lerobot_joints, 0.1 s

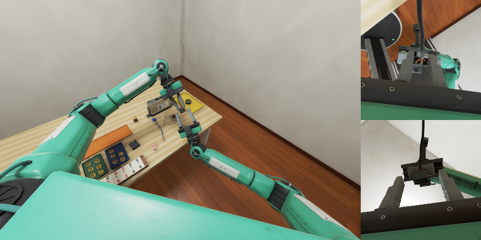R joints 34 18 -73 96 -106 -45 98, 567 95 243, 63 52 57, -25 84 -48, 60. L joints 65 34 -55 89 -77 94 62, 590 112 260, -28 -53 -80, 24 -84 48, 24. Torso joints 696. Camera 133 17 684, 65 14 -75, 21 -98 0
{"right_j1.pos": 34.5, "right_j2.pos": 18.1, "right_j3.pos": -73.4, "right_j4.pos": 96.3, "right_j5.pos": -106.0, "right_j6.pos": -45.2, "right_j7.pos": 97.6, "right_grip.pos": 54, "left_j1.pos": 64.7, "left_j2.pos": 34.2, "left_j3.pos": -55.4, "left_j4.pos": 89.5, "left_j5.pos": -76.9, "left_j6.pos": 94.3, "left_j7.pos": 62.1, "left_grip.pos": 22, "t1.pos": 695.7}

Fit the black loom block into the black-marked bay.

{"right_j1.pos": 34.2, "right_j2.pos": 18.5, "right_j3.pos": -73.5, "right_j4.pos": 96.7, "right_j5.pos": -106.2, "right_j6.pos": -45.5, "right_j7.pos": 97.7, "right_grip.pos": 54, "left_j1.pos": 64.7, "left_j2.pos": 34.2, "left_j3.pos": -55.4, "left_j4.pos": 89.5, "left_j5.pos": -76.9, "left_j6.pos": 94.3, "left_j7.pos": 62.1, "left_grip.pos": 0, "t1.pos": 695.7}
